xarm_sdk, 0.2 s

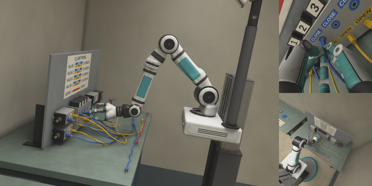R 680 77 106, 97 9 -25, -26 26 -93, 0, tips 0 -8 139, 8 -6 147, 5 4 145, -7 3 146, -9 -6 147. Base. Camera 285 1620 565, 9 -98 -19, -98 -12 15
arm.set_servo_cartesian([679.9, 77.4, 106.0, -104.8, 15.9, -89.0])
arm.set_gripper_position(0)
arm.move_thumb(0.0, -8.2, 139.1)
arm.move_index(8.0, -5.7, 147.2)
arm.move_middle(5.3, 4.0, 144.8)
arm.move_ring(-6.8, 2.8, 145.8)
arm.move_little(-8.5, -6.3, 147.1)
base.move(0.0, 0.0, 0.0)

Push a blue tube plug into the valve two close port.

arm.set_servo_cartesian([683.2, 77.2, 106.5, -104.8, 15.9, -89.0])
arm.set_gripper_position(188)
arm.move_thumb(0.0, 8.0, 126.3)
arm.move_index(-34.1, 11.1, 102.3)
arm.move_middle(-19.9, -27.1, 104.9)
arm.move_ring(21.2, -28.6, 103.0)
arm.move_little(32.4, 12.4, 102.1)
base.move(0.1, 0.0, 0.0)
